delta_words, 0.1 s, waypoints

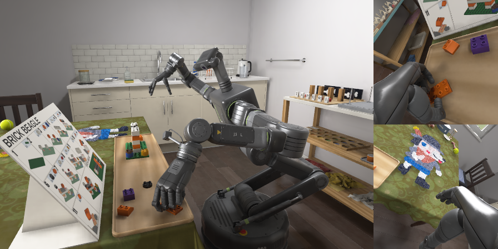R -162 197 1428, 0 100 0, -99 0 -13, 96, tips 15 -12 123, 21 106 124, 4 106 125, -13 107 122, -28 104 102. L -51 393 562, 0 100 0, 62 0 79, 20, tips 16 -22 107, 17 -72 107, 6 -44 74, -10 -40 66, -21 -39 60. Base. Camera 403, 0 27 96, 100 2 0

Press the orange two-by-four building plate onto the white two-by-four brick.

R right 0 tipaway 0 L right 0 cw 1 close 5t501496499i501504500m500500500r500499500l500500500 B500500500
